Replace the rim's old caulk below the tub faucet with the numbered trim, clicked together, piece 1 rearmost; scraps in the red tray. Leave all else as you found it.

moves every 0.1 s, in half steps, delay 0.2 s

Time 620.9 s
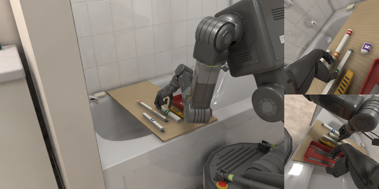C524 R573639546500600500403500476034t515522624i523572625m506571625r490541566l479539560e668577580 L523648542500600502600500510034t515478625i524429626m506429625r490460566l479461559e549617463

L510498498496460500500e553488543
L506498496498482500500e532494521
L502498498
hold
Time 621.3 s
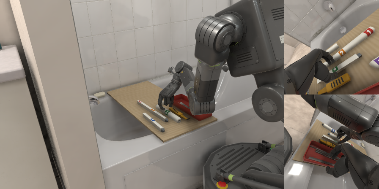C524 R573639546500600500403500476034t515522624i523572625m506571625r490541566l479539560e668577580 L525648542499600500588501547034t515478625i524429626m506429625r490460566l479461559e557614476

hold
hold
hold
R498498498
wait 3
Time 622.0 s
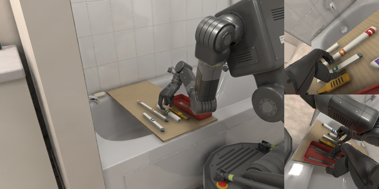C524 R573639546500600500403500476034t515522624i523572625m506571625r490541566l479539560e668577580 L525648542499600500588501548034t515478625i524429626m506429625r490460566l479461559e558614477

L498498498
L498498498500500498500
L498498498
L498498498
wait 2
